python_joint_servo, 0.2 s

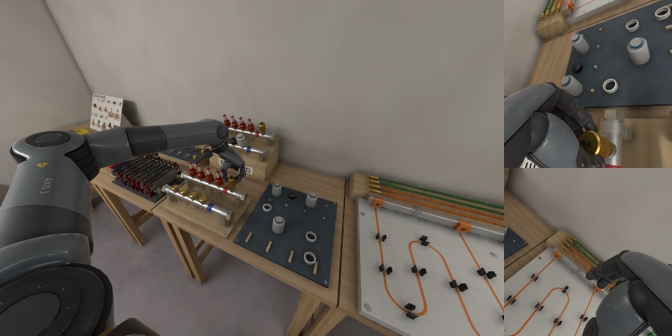R joints 74 138 -42 134 121 -68 27, 401 -365 403, -1 0 -100, 100 0 -1, 96, tips 17 -13 122, 29 106 123, 6 107 125, -18 107 121. L joints 76 81 -78 95 113 -60 -33, 598 310 139, -11 17 -98, -52 83 20, 25, tips 17 -25 123, 25 -67 125, 6 -66 124, -13 -41 58. Torso joints 665. Base. Head 22 36. Camera 131 33 577, 75 30 -58, 37 -93 0
right.servo_j([1.296, 2.414, -0.732, 2.333, 2.117, -1.188, 0.466])
right.gripper.move(0.096)
right.move_thumb(0.017, -0.013, 0.122)
right.move_index(0.029, 0.106, 0.123)
right.move_middle(0.006, 0.107, 0.125)
right.move_ring(-0.018, 0.107, 0.121)
left.servo_j([1.334, 1.405, -1.355, 1.650, 1.967, -1.049, -0.574])
left.gripper.move(0.025)
left.move_thumb(0.017, -0.025, 0.123)
left.move_index(0.025, -0.067, 0.125)
left.move_middle(0.006, -0.066, 0.124)
left.move_ring(-0.013, -0.041, 0.058)
torso.move(0.665)
base.move(0.000, 0.000, 0.000)
head.move(0.384, 0.621)

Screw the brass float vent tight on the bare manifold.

right.servo_j([1.295, 2.410, -0.729, 2.328, 2.117, -1.193, 0.466])
left.servo_j([1.335, 1.297, -1.305, 1.477, 2.103, -1.276, -1.101])
left.gripper.move(0.010)
left.move_thumb(0.017, -0.041, 0.119)
left.move_index(0.024, -0.059, 0.123)
left.move_middle(0.006, -0.057, 0.121)
left.move_ring(-0.013, -0.042, 0.056)
torso.move(0.664)
